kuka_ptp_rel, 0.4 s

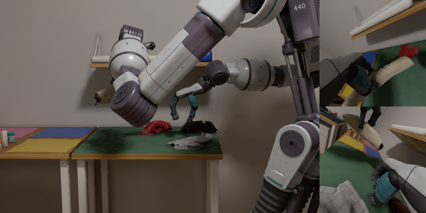R joints 37 48 -56 126 10 -64 53, 550 -104 865, 17 4 -98, 94 29 18, 45, tips 21 25 154, 30 90 155, 6 90 154. L joints 45 29 -31 114 28 -89 27, 680 127 996, 1 1 -100, -97 22 -1, 11, tips 23 -37 154, 30 -71 155, 5 -65 157. Torso joints 540. Base. Camera -784 1398 1202, 69 -71 -14, -72 -70 -1

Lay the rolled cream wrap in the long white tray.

R: GRIP(44.5)
L: PTP_REL {A1 3.31, A2 1.64, A3 1.17, A4 -0.41, A5 9.72, A6 0.44, A7 -9.09}
L: GRIP(0.3)
